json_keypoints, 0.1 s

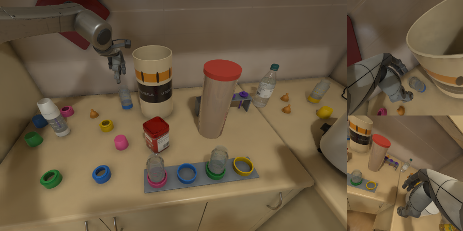R 257 -415 345, 1 1 -100, 96 -26 0, 56, tips 13 14 134, 26 87 136, 6 87 135, -11 43 71. L 795 120 197, -1 0 -100, -100 4 1, 59, tips 12 -13 134, 26 -89 135, 6 -89 135, -11 -43 71. Base. Head -8 42. Camera 137 -14 546, 73 -10 -67, -14 -99 0
{"right": {"points": [256.3, -415.8, 464.6, 220.4, -405.2, 344.4, 293.7, -425.2, 344.8], "thumb": [12.7, 14.5, 133.7], "index": [26.1, 86.6, 135.8], "middle": [6.4, 86.7, 135.3], "ring": [-10.8, 43.4, 71.2]}, "left": {"points": [796.7, 119.8, 316.9, 755.4, 121.8, 197.4, 834.9, 119.0, 196.4], "thumb": [12.4, -13.1, 133.9], "index": [25.6, -88.6, 135.4], "middle": [6.4, -89.0, 135.3], "ring": [-11.1, -42.9, 71.1]}, "base": [0.0, 0.0, 0.000], "head": [-0.137, 0.734]}

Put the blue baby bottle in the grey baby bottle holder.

{"right": {"points": [253.8, -417.9, 461.6, 217.4, -407.8, 341.5, 290.7, -427.8, 341.7], "thumb": [13.0, 14.5, 133.8], "index": [26.1, 87.0, 135.3], "middle": [6.4, 86.8, 135.2], "ring": [-10.8, 43.4, 70.8]}, "left": {"points": [824.3, 125.8, 294.4, 785.1, 131.0, 174.3, 864.3, 120.6, 174.6], "thumb": [11.9, -12.9, 134.4], "middle": [6.4, -89.1, 135.3]}, "base": [0.1, 0.1, 0.000], "head": [-0.135, 0.731]}
